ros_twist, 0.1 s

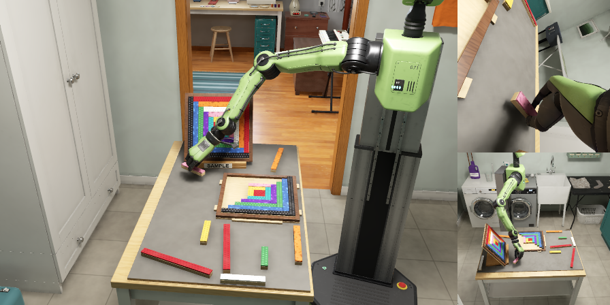R 239 -738 62, -19 -49 -85, 94 -33 -2, 7, tips 15 31 124, 16 62 125, 7 43 69, -10 41 60. Base. Camera 1635 -105 946, -83 -29 -47, -33 95 0

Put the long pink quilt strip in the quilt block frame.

twist: {linear: {x: 0.182, y: 0.105, z: 0.076}, angular: {x: -0.37, y: -0.46, z: -0.56}}
gripper: {position: 0.000}
thumb: {thumb_x: 0.000, thumb_y: 0.000, thumb_z: 0.000}
index: {index_x: 0.000, index_y: 0.000, index_z: 0.000}
middle: {middle_x: 0.000, middle_y: 0.000, middle_z: 0.000}
ring: {ring_x: 0.000, ring_y: 0.000, ring_z: 0.000}
cmd_vel: {linear: {x: 0.000, y: 0.000}, angular: {z: 0.00}}
